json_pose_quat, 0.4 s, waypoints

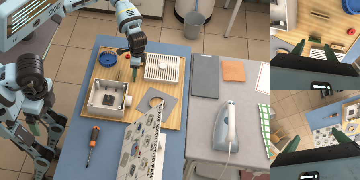R 329 -375 529, 0 0 -100, 0 100 0, 110. L 501 251 83, -1 1 -100, -6 100 1, 66. Base. Camera 686 -894 1434, -9 60 -80, 98 21 4
{"right": {"position": [0.329, -0.375, 0.529], "rotation": [0.001, 0.000, 1.000, 0.000], "gripper": 0.110}, "left": {"position": [0.501, 0.251, 0.083], "rotation": [0.004, 0.032, -0.999, -0.003], "gripper": 0.066}, "base": [0.000, 0.000, 0.000]}

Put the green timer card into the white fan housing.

{"left": {"position": [0.502, 0.250, 0.055], "rotation": [0.004, 0.032, -0.999, -0.004]}}
